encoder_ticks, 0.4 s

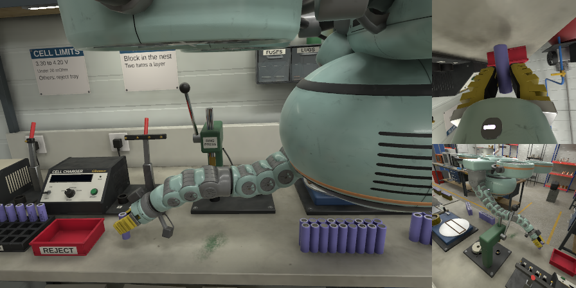R joints -111 15 2 12 -18 -13 25, 113 588 986, -3 84 -54, -100 -4 -1, 18. Torso joints 717. Camera -505 167 1410, 93 22 -29, 21 -98 -5
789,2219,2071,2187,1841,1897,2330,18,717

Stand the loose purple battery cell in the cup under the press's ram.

827,2219,2044,2186,1804,1899,2330,7,740
